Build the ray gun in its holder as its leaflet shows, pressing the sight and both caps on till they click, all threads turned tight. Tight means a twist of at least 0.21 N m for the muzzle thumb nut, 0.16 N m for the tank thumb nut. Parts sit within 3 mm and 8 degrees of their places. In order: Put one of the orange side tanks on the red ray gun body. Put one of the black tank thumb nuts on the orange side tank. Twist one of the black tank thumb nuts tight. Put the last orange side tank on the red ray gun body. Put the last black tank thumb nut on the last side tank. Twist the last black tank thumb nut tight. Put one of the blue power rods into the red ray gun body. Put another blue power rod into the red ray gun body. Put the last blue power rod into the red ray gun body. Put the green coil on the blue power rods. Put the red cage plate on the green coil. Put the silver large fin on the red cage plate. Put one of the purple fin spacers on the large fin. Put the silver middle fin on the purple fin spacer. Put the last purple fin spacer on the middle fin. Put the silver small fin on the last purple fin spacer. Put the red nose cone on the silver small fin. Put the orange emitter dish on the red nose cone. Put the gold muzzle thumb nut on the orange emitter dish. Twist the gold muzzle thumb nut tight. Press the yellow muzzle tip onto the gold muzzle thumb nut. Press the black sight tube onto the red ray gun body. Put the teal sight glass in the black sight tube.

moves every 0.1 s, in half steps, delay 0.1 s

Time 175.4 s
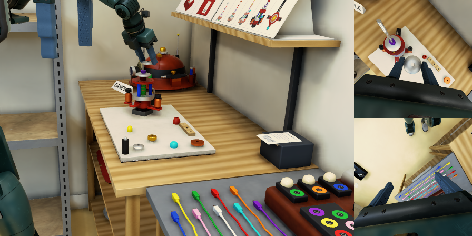C519 R462524404500600501520499598110e418480343 L477563607530587540580501440045e392481590

L470430555
L476446546
L481464534
L489486522
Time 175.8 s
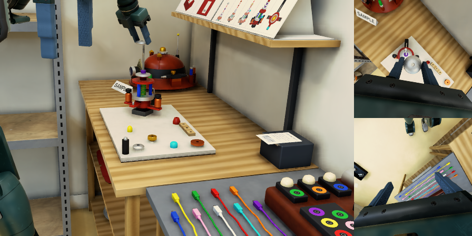C519 R462524404500600501520499598110e418480343 L471550618530587540580501440045e384476587

L496504511
L498512504
hold
L500504500
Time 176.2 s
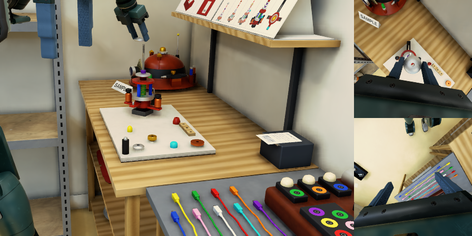C519 R462524404500600501520499598110e418480343 L470550620530587541580501440045e384476587

hold
L500500500
hold
hold
L505500512
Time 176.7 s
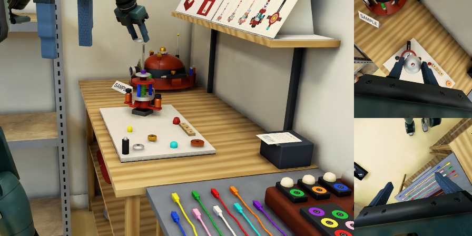C519 R462524404500600501520499598110e418480343 L470550620530587541580501440045e384476587

L509502526
L511504532e513518510
L511504530
L508506522
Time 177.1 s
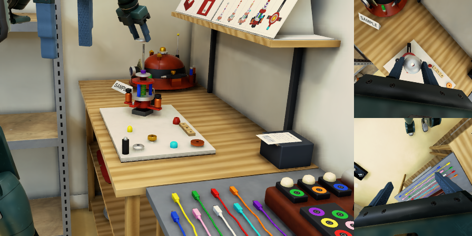C519 R462524404500600501520499598110e418480343 L472551625529587540580501440045e387479589

L505508512
L501510504
L500512500
L500514500
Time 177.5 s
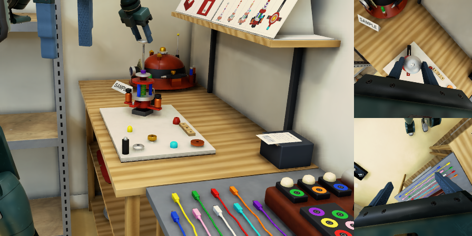C519 R462524404500600501520499598110e418480343 L473553628529587541580501440045e388480589

L500514500
hold
L499504498
hold
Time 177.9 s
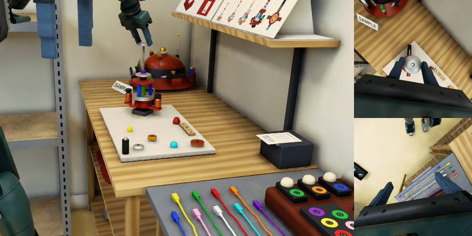C519 R462524404500600501520499598110e418480343 L473555628529586541580501440045e388480590

hold
L500518500
L500538500
L500558500498500501500
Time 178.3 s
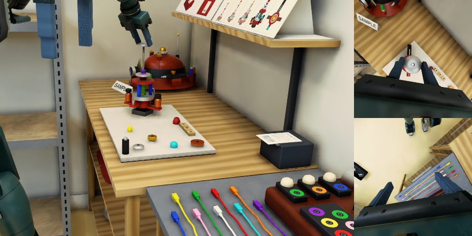C519 R462524404500600501520499598110e418480343 L473558627530587541580501440045e389481590

L500570500
L500576500
L500572500
L500550500
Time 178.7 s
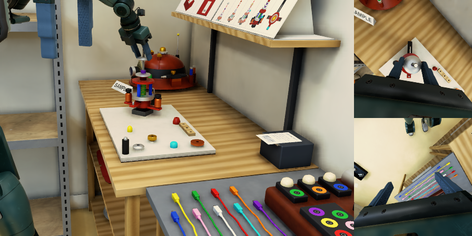C519 R462524404500600501520499598110e418480343 L473572627529587540580501440045e395485592

L500526500
L500510500
L500504500500500500510
hold
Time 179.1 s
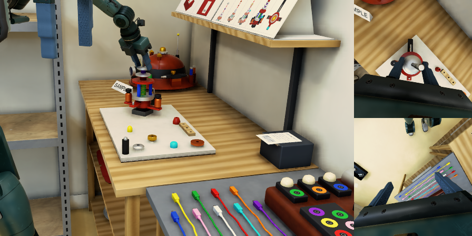C519 R462524404500600501520499598110e418480343 L473578627529587540580501440046e397486592

hold
hold
L499498498
L495486494
L491472486
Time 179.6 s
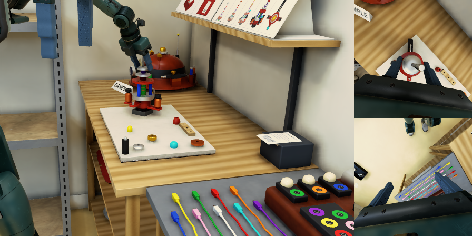C519 R462524404500600501520499598110e418480343 L473577627529587540580501440055e396486592

L485458479e467480491
L483452473500502500473
L488468466500508500500
L494494458500514500500
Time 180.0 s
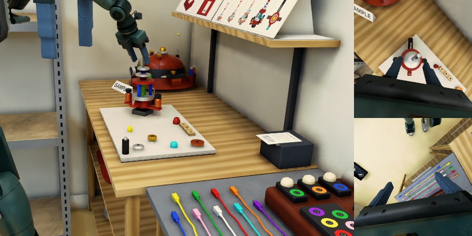C519 R462524404500600501520499598110e418480343 L470569623530587540579501439046e390481590

L500518446500524500500
L501530432500532500500
L500536422500538500500
L501536419500540500500e497508503
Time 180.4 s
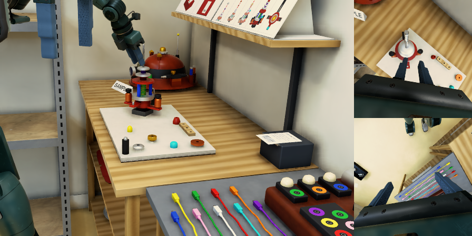C519 R462524404500600501520499598110e418480343 L469573610537587534566501425028e389480590

L502538418500540500500e497516505
L502538418497538500500
L501538416498538501500
L499536418500540500500
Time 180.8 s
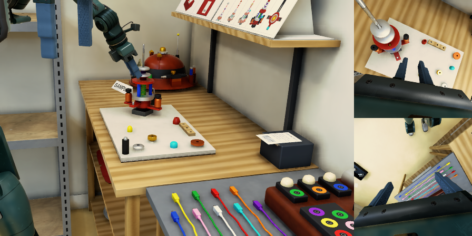C519 R462524404500600501520499598110e418480343 L469581593544587521543501409028e389483591

L499538418500540500500
L498538419500538500500
L499538418500538500500e519530510
L499536418500540500500e523532509
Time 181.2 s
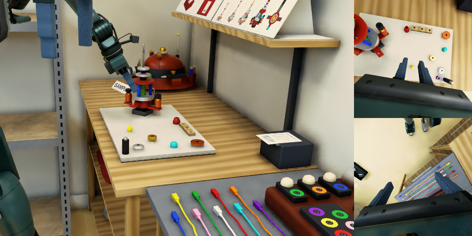C519 R462524404500600501520499598110e418480343 L469588576548587508515501401028e394488592

L498536419500540500500e530530509
L497536417498538501500e535532508
L497536417497538500500
L498536419500538500500
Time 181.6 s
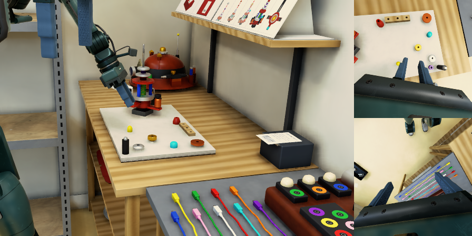C519 R462524404500600501520499598110e418480343 L468596558549587494487500401028e400495594

L496536423500538500500
L497534430500534500500
L497526446500526500500
L497522458500520500500
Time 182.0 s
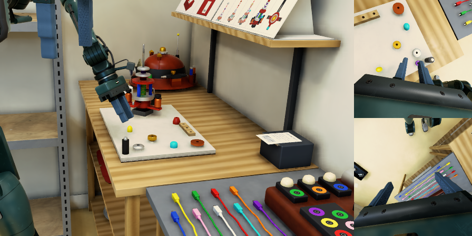C519 R462524404500600501520499598110e418480343 L467603543546587481462500408028e410502594

L498520476498512501500
L498520488
L500514497500502500500
hold
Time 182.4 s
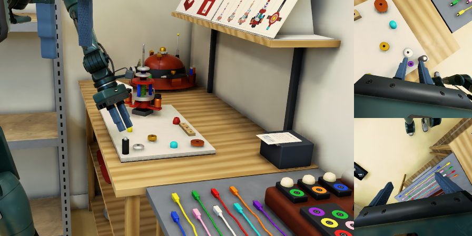C519 R462524404500600501520499598110e418480343 L466608538543587477455500411028e413505593

hold
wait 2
L500508500
L500520500
L501538502
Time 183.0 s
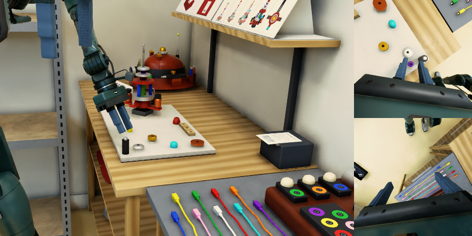C519 R462524404500600501520499598110e418480343 L467609538544587478454500411028e415506593

L501548502
L501546502
L500538500
L498526501
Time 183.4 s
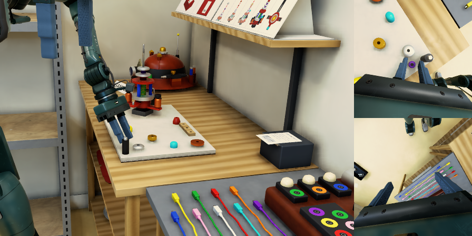C519 R462524404500600501520499598110e418480343 L467618539544587477454500411028e420512592

L498514501
L500506500
hold
hold
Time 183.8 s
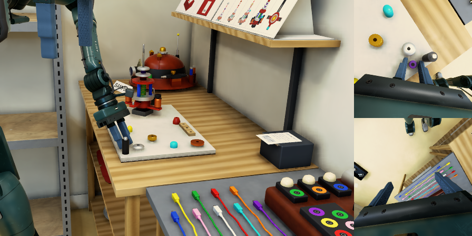C519 R462524404500600501520499598110e418480343 L466621539544587477454500411028e421513591

L500498500500500500483
hold
hold
hold
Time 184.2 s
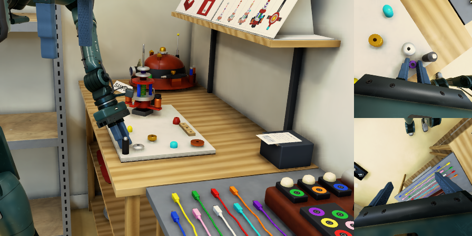C519 R462524404500600501520499598110e418480343 L466621538544587477454500411019e421513591

hold
L501486502500498500500
L501472504500496500500
L501464517500490500500
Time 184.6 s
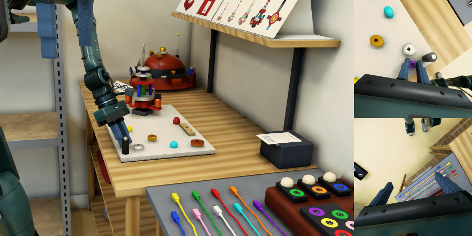C519 R462524404500600501520499598110e418480343 L467618539544587478455500410019e419511592

L502462534500484500500
L502454553500476500500
L503444567500468500500
L504440574500462500500
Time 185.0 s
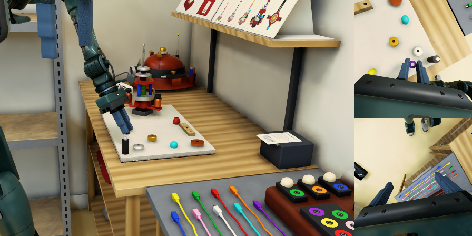C519 R462524404500600501520499598110e418480343 L467608549547587486471500404019e411502594

L505438576500462500500e439452501
L504438577500462500500
L504438577500462500500
L503440576500462500500
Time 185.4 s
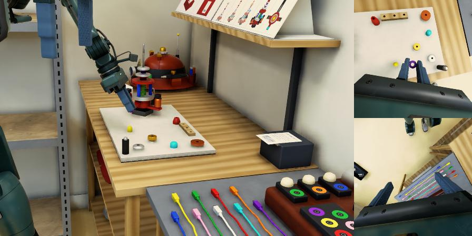C519 R462524404500600501520499598110e418480343 L469595565549587500499500400019e399492593

L503438576502462499500
L504438577502462499500e463458486
L502436578500462500500e466460484
L502438578500462500500
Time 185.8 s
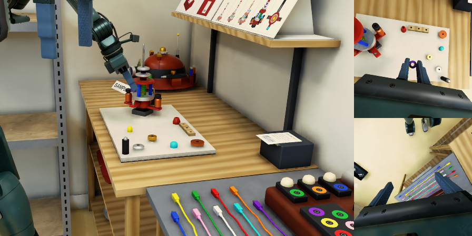C519 R462524404500600501520499598110e418480343 L470582581548587513527500404019e391482591

L501438577500462500500
L501438577500462500500
L501436577500462500500e486472486
L500438575501462502500e487480490
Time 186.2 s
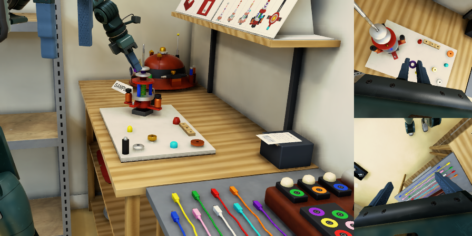C519 R462524404500600501520499598110e418480343 L470569597542587526552500415019e387475587

L500438575500462500500
L500438575500462500500
L501440574500462500500
L501444567502466499500
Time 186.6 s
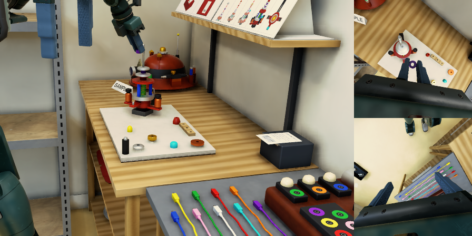C519 R462524404500600501520499598110e418480343 L471555613533587537574500432019e387471586

L499452558502470499500
L498466545501478502500
L500484531501484502500
L501502517
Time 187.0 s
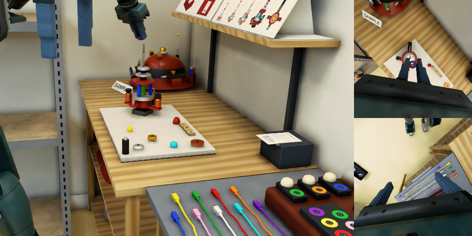C519 R462524404500600501520499598110e418480343 L471548623526587542584501446019e388471586

L501514507500496500500
L500514503
L500506500
hold
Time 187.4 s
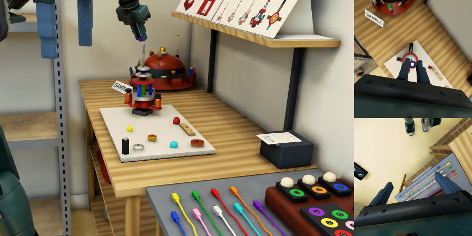C519 R462524404500600501520499598110e418480343 L471550624525587543585501448019e389471586

hold
hold
L507502512
L515506521
L512510518
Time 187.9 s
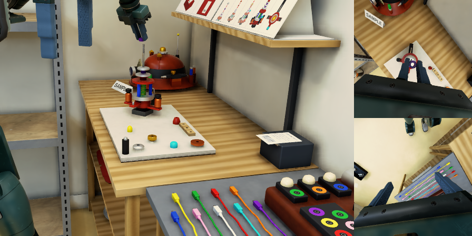C519 R462524404500600501520499598110e418480343 L472551626525587543585501447019e391473587

L508512509
L503512503
L500512500
L500514500
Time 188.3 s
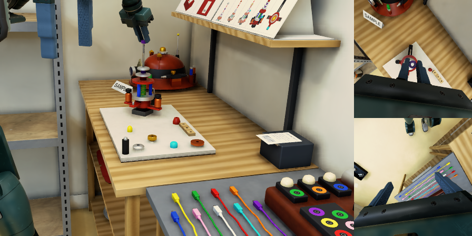C519 R462524404500600501520499598110e418480343 L473553627525587543585501447019e392474588

L500514500
L500510500
hold
hold
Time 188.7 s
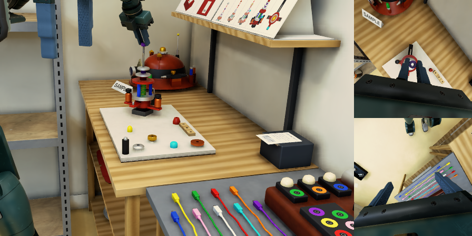C519 R462524404500600501520499598110e418480343 L473555627525587543585501447019e393475588

hold
L500526500
L500554500e513522510
L500580500e521532513
L500588500
